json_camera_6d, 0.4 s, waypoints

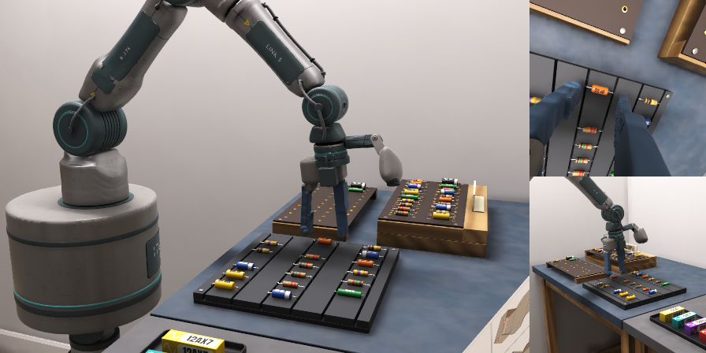R 148 106 1104, 13 97 18, 92 -5 -38, 56. Camera 394, -1 -97 -23
{"arm": {"position": [0.148, 0.106, 1.104], "rotation": [0.358, -0.219, 0.908, 0.925, -0.051, -0.377], "gripper": 0.056}}

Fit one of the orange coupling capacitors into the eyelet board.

{"arm": {"position": [0.149, 0.105, 1.106], "rotation": [0.360, -0.216, 0.907, 0.924, -0.050, -0.379], "gripper": 0.056}}
